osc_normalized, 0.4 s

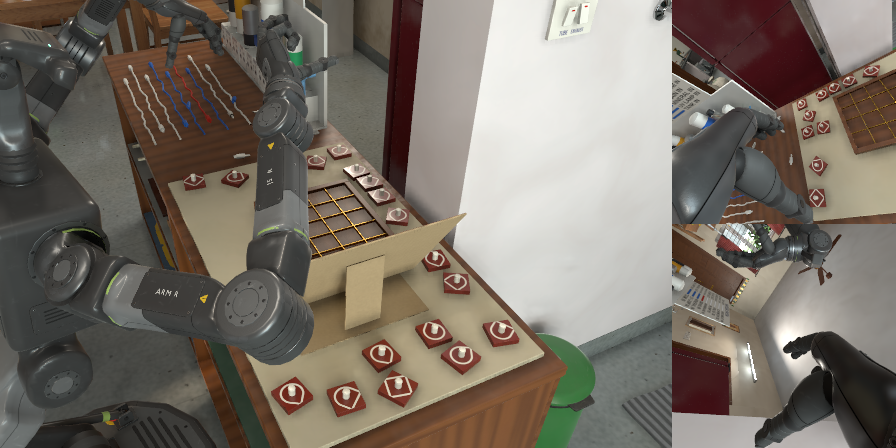R 514 -148 533, 95 27 14, -30 89 34, 96, tips 15 -12 123, 23 106 124, 6 106 125, -10 40 66, -21 39 60. L 468 186 413, 0 0 -100, -100 0 0, 96, tips 15 12 123, 21 -106 124, 4 -106 125, -13 -107 122, -28 -104 102. Base. Camera -90 -966 926, 51 61 -61, 77 -63 1

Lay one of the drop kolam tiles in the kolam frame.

[-0.001, -0.346, 0.264, 0.621, 0.398, -0.302, -1.00, 0.000, 0.000, 0.000, 0.000, 0.000, 0.000, 0.000, 0.000, 0.000, 0.000, 0.000, 0.000, 0.000, 0.000, 0.000, 0.000, 0.000, 0.000, 0.000, 0.000, 0.000, -1.00, 0.000, 0.000, 0.000, 0.000, 0.000, 0.000, 0.000, 0.000, 0.000, 0.000, 0.000, 0.000, 0.000, 0.000, 0.000, 0.000, 0.000, 0.000]
